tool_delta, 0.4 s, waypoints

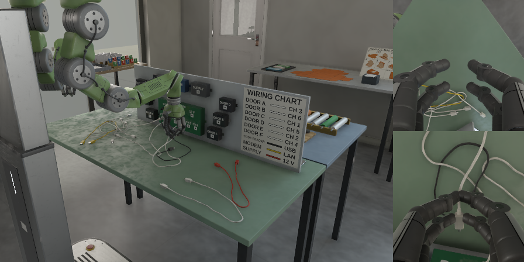R -102 569 1369, -1 100 0, -92 -1 39, 0, tips 18 -3 146, 18 6 146, -18 12 145, -18 -11 145. L -715 479 1757, 0 100 0, -6 0 100, 24, tips 19 20 147, 18 -20 147, -18 -20 146, -18 20 146. Base. Camera 665, 0 37 93, 100 0 0

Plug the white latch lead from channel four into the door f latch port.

R456389521501497536500t500532476i500455462m500457469r500543468 L500500500500500500501i500501500m500500500r500501500
